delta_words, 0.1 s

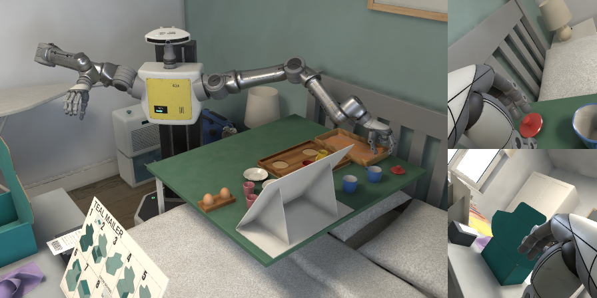R -615 716 1677, -6 81 -58, -10 -58 -81, 69, tips 12 8 134, 25 94 136, 7 93 135, -11 94 131. L 657 877 1625, 18 98 -11, -91 21 35, 34, tips 14 -25 134, 26 -76 135, 7 -76 135, -10 -43 71. Base. Camera 978, -1 47 88, 100 1 0

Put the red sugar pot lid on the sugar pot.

R right 0 tipaway 0t500500500i500500500m500500500r500500500 L right 35 down 8 away 1 tipnear 1 ccw 5 tipright 1 open 1t500500500i500500500r500500500 B500500500
